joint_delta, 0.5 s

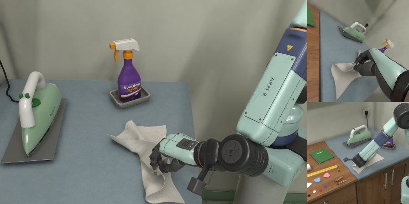R joints -123 28 -21 115 -58 64 134, 92 430 55, 38 4 -92, 91 14 38, 0, tips 16 49 123, 24 61 124, 5 57 124, -10 43 56, -22 42 51. Camera -288 812 635, 60 -56 -57, -68 -73 0

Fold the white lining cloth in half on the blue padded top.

R534511516471568484470500t502519490i499493498m500490495r500500500l501499500
